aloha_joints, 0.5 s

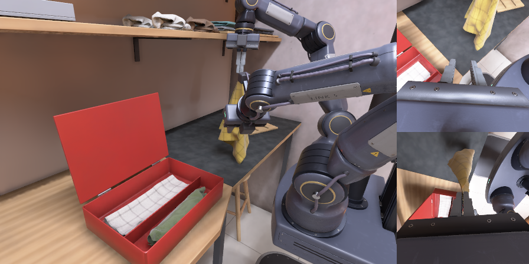R joints -13 24 38 65 -21 106 119, 397 -46 377, -4 13 -99, -95 -30 0, 2. L joints 1 -28 -1 136 27 45 -72, 306 148 229, 48 -57 -67, -77 -64 0, 30. Torso joints 441. Base. Camera 56 736 471, 51 -77 -38, -83 -56 2
[0.025, -0.480, -0.010, 2.376, 0.466, 0.789, -1.259, 0.27, -0.220, 0.415, 0.667, 1.141, -0.374, 1.849, 2.073, 0.02, 0.441, 0.000, 0.000, 0.000]

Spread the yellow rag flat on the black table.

[0.024, -0.480, -0.010, 2.376, 0.466, 0.789, -1.259, 0.27, -0.220, 0.415, 0.667, 1.141, -0.374, 1.849, 2.072, 0.00, 0.441, 0.000, 0.000, 0.000]
